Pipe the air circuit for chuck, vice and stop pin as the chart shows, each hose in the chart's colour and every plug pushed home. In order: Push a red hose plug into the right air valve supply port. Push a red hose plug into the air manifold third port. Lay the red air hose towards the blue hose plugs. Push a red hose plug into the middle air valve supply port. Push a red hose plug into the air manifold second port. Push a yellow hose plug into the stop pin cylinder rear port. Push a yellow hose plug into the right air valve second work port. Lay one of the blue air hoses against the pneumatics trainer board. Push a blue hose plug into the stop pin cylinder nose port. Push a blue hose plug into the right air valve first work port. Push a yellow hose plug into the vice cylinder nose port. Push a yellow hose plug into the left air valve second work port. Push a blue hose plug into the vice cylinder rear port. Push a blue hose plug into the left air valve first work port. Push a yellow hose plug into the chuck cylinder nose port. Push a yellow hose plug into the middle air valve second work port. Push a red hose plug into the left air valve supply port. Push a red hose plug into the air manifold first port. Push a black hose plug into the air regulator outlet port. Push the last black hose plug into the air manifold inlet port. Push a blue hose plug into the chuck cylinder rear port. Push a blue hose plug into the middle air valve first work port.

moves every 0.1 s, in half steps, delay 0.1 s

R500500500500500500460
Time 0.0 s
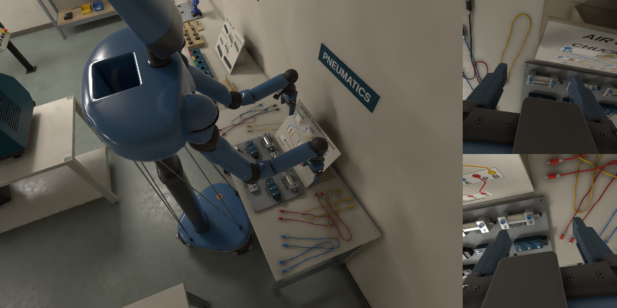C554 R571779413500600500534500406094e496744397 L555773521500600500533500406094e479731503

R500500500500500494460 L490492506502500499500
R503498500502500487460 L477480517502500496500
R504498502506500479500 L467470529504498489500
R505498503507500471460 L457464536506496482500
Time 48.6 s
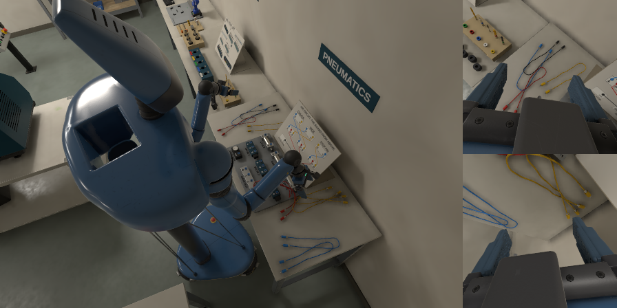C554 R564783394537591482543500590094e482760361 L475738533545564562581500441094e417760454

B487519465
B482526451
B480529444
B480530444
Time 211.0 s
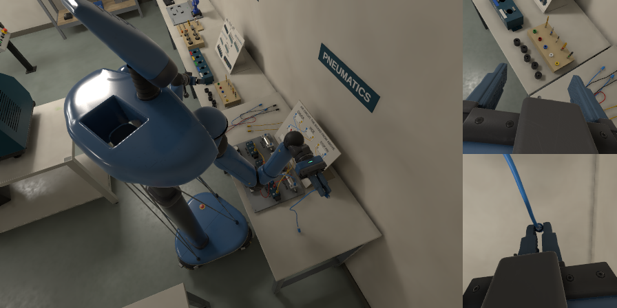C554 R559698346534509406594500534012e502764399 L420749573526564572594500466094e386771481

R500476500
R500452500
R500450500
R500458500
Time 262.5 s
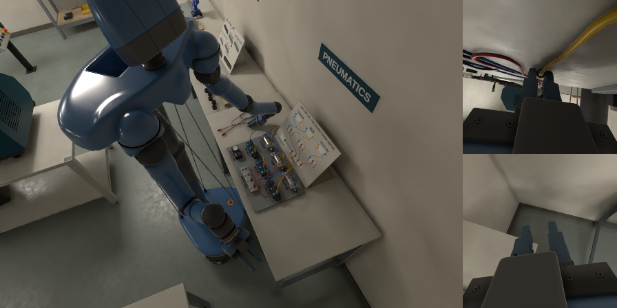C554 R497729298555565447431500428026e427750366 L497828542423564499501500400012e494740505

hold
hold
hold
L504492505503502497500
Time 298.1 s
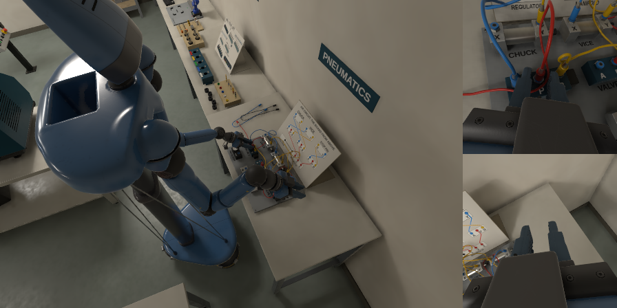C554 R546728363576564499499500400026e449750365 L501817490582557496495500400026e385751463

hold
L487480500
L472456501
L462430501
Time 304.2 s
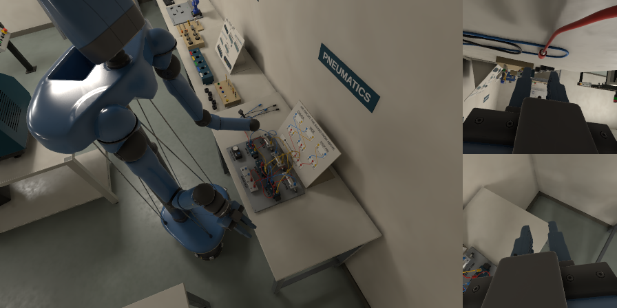C554 R495729326566565462450500413026e410750375 L481820547460557572413500451026e434749493

hold
hold
hold
hold
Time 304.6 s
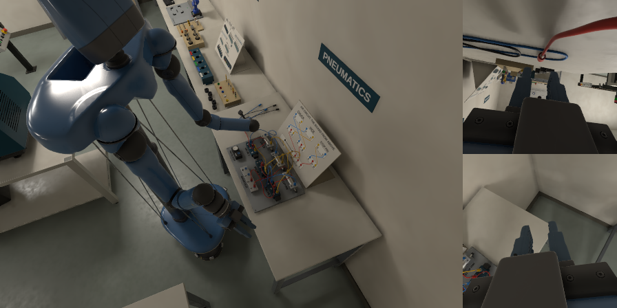C554 R495729326566564462450500413026e410750375 L481821547460558571413500451026e434749493

L502500499
hold
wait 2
L493514514500500500496
L484528527
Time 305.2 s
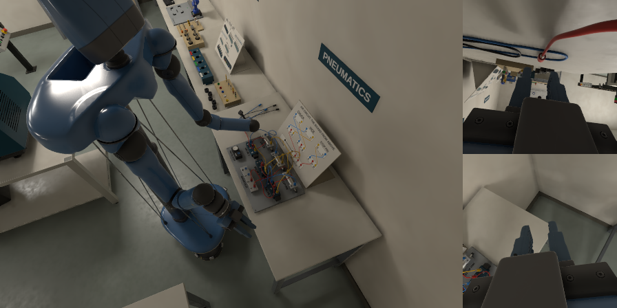C554 R495729326566564462450500413026e410750375 L481821547460558571413500451026e435749494

L485530529
L490524522
L493518514
L495512507
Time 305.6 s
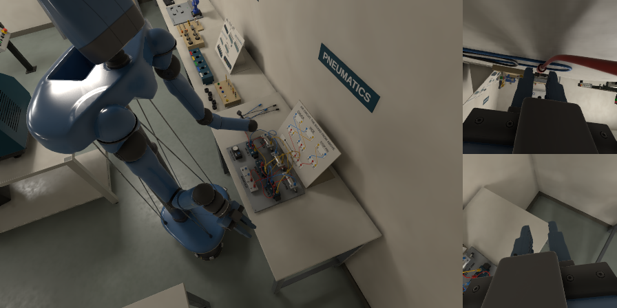C554 R495728326566564462450500413026e410750375 L478827552460558571413500451022e437749495

L497506503
hold
hold
hold
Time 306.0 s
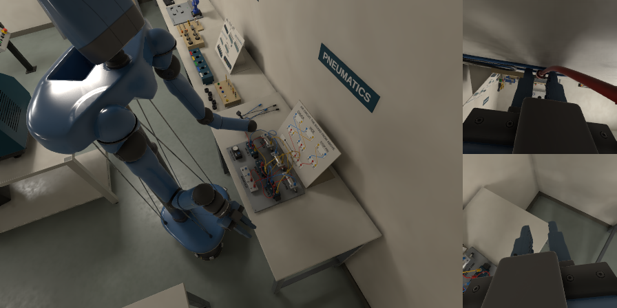C554 R495729326566564462450500413026e410750375 L478828553460558572413500451022e437749496

L500502500500500500478
hold
hold
hold
hold
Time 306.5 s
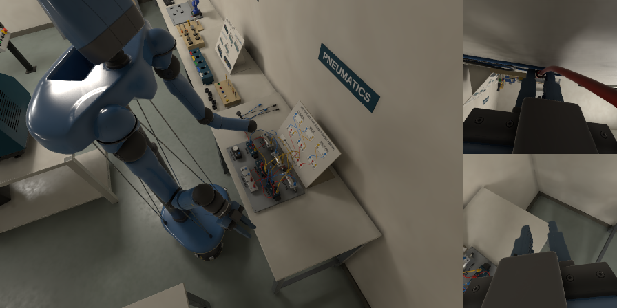C554 R494729326566564462450500413026e410750375 L477828553460557571413500451012e437749496

hold
hold
hold
L501488502
L502474499499500496500
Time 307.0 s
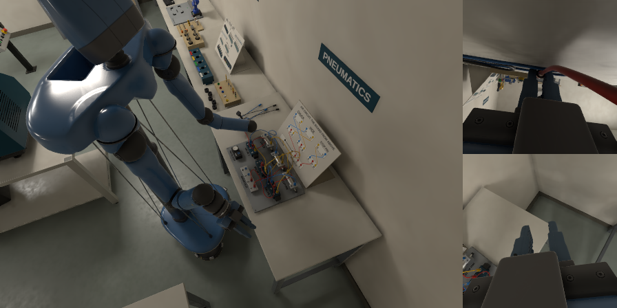C554 R495729326566564462450500413026e410750375 L477827553460558571413500451012e436749495

L501458489498500491500
L502446480497498487500
L502442472496498483500
L503440463494498481500
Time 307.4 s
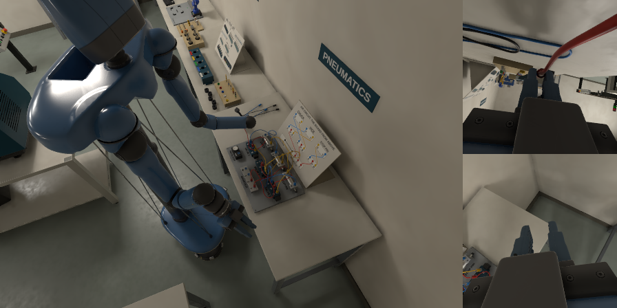C554 R495728326566564462450500413026e410750375 L478817549466563569413508450012e425751492

L504438452493496477500
L506436442489494472500
L510436428488492468500
L511436417484490463500
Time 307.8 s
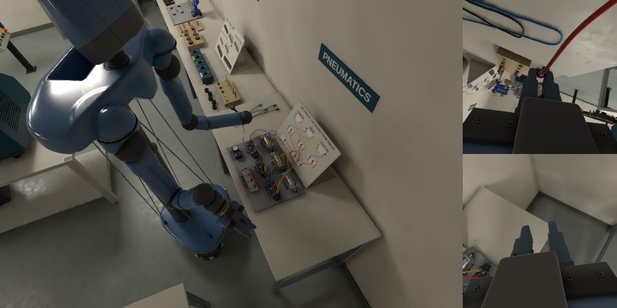C554 R495728326566564462450500413026e410750375 L480802536478574563419522446012e413752490

L510440404480490459500
L511446393478488459500
L513456386475486458500
L515466382471484457500
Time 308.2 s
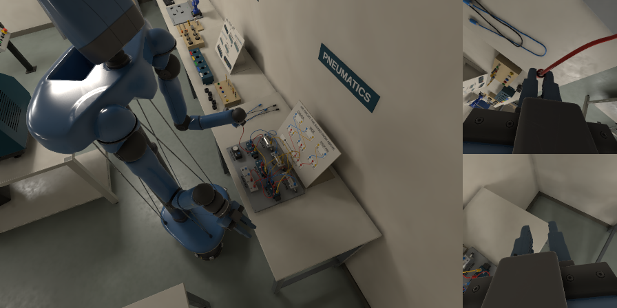C554 R495728326566564462450500413026e410750375 L483790513500587550434537435012e404752491

L514478378469484458500
L515488374465484459500
L517498372463484460500
L516504371462482462500
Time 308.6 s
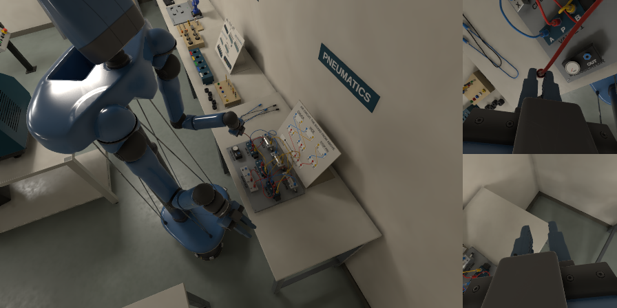C554 R495729326566564462450500413026e410750375 L486787485523593530455537419012e399751495

L514508372459482464500
L515514374456484467500
L515528376454486468500
L513542383455486472500
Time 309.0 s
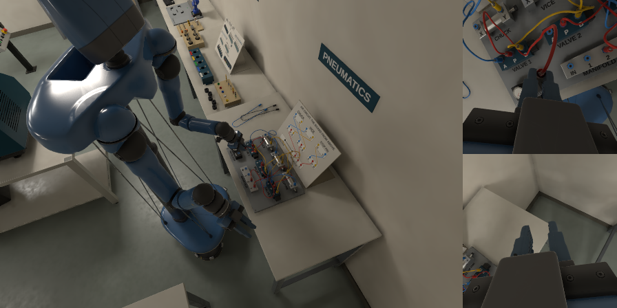C554 R495729326566564462450500413026e410750375 L490790458545589506475519405012e399750500

L510566402461488479500
L508584427470492484500
L503576458482498492500
L501554483492500497500
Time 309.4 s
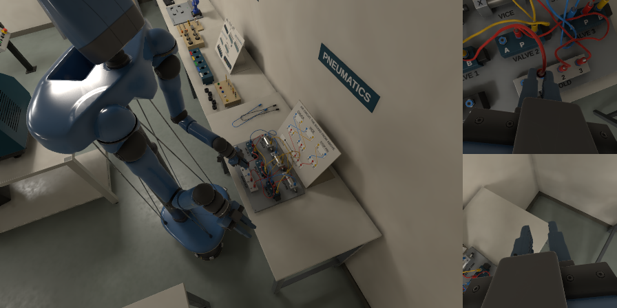C554 R495729326566565462450500413026e410750375 L492806442556582491482501402012e400751501

L499528496
hold
L497502500
hold
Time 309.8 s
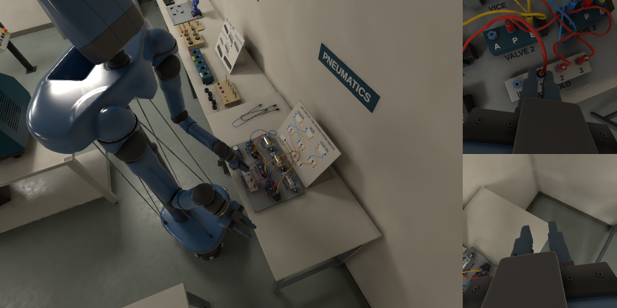C554 R495728326566564462450500413026e410750375 L492809441557582490482500402012e400751501

hold
hold
L502516499
L500530497
L499526498
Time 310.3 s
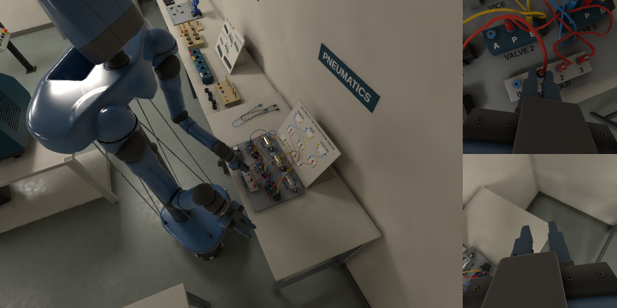C554 R495729326566564462450500413026e410750375 L492812441557582490483500402012e401751501

L499520498
L500518500
L500516500
L500518500
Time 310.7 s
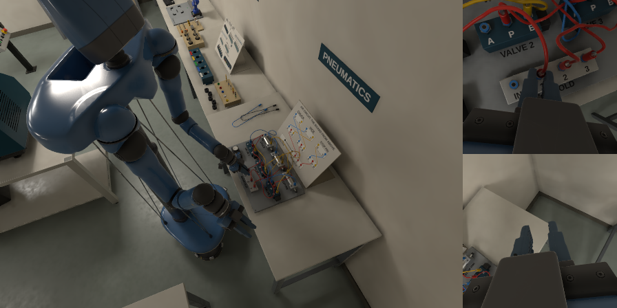C554 R495728326566564462450500413026e410750375 L492816441557582490482500402012e402751500

L501522502
L501526502
L501528502
L501522502
